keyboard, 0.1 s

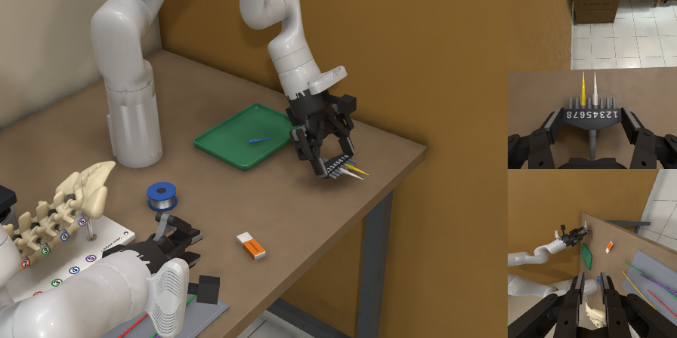R -106 648 729, 38 40 83, -17 91 -37, 24. L 128 791 1133, 37 87 -33, -66 -1 -76, 79. Camera 1640, -2 58 81, 100 3 0

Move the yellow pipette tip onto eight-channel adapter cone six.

L> f2 x10
